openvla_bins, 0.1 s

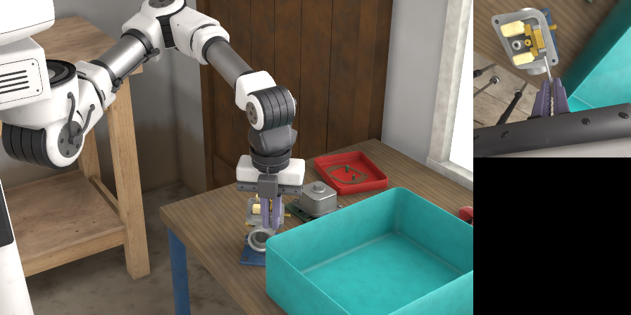R 61 113 1158, 3 86 51, 98 7 -18, 6. Base. Camera 758, -3 -88 -47

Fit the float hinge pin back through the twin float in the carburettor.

128 128 129 128 128 128 9 128 128 128
